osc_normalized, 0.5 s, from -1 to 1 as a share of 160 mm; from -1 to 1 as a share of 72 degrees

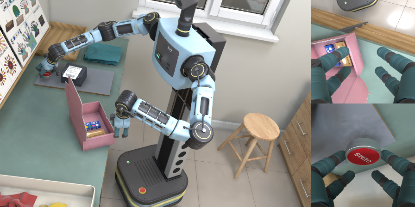R 596 -444 875, 21 -47 -86, 92 40 0, 49, tips 18 -32 131, 19 34 131, -19 22 129, -19 -22 129. L 415 209 997, -7 -25 -97, 25 93 -26, 41, tips 18 29 131, 19 -29 131, -19 -29 131, -19 28 131. Base. Camera 842 1037 1960, -44 -63 -64, -88 44 18

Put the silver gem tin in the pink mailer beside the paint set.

[-0.045, 0.111, 0.139, 0.000, 0.000, 0.000, 0.38, 0.000, -0.035, 0.014, -0.006, 0.060, 0.022, 0.000, 0.061, 0.024, 0.000, -0.061, 0.024, 0.002, 0.001, -0.001, 0.000, 0.000, 0.000, 0.26, 0.000, 0.000, 0.000, 0.000, 0.000, 0.000, 0.000, 0.000, 0.000, 0.000, 0.000, 0.000, 0.000, 0.000, 0.000]
